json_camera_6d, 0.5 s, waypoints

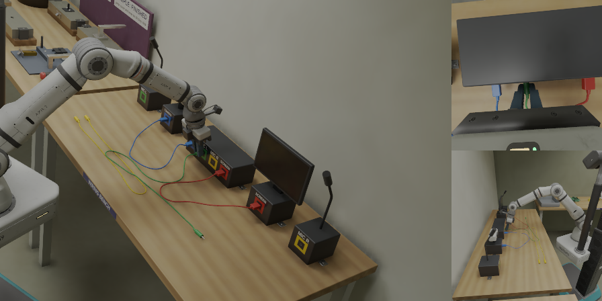R -94 3 1928, 5 76 65, 58 51 -64, 11. Base. Camera 1027, 20 -85 -49
{"arm": {"position": [-0.094, 0.003, 1.928], "rotation": [0.814, -0.406, 0.416, 0.579, 0.505, -0.640], "gripper": 0.011}, "base": [0.000, 0.000, 0.000]}

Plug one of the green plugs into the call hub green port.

{"arm": {"position": [-0.095, 0.002, 1.927], "rotation": [0.814, -0.408, 0.414, 0.579, 0.503, -0.642], "gripper": 0.025}, "base": [0.000, 0.000, 0.000]}
